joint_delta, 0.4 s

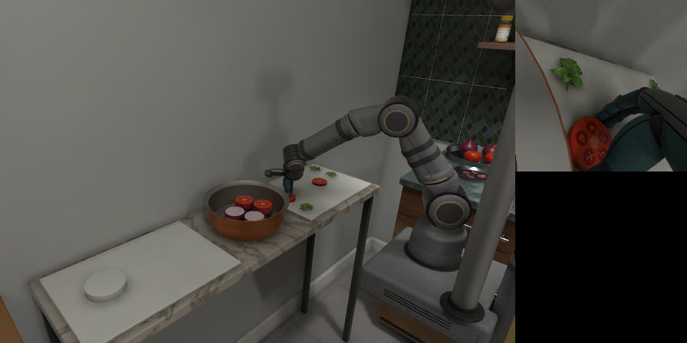R joints -27 28 -9 100 -44 49 101, 530 59 20, 1 -1 -100, 60 -80 2, 67, tips 13 -1 104, 18 79 105, 4 79 105. Torso joints 452. Base. Camera -152 936 586, 63 -67 -40, -72 -69 2

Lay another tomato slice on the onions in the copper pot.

R500500500500500500500483t500509500i500493500m500493500 B500500500
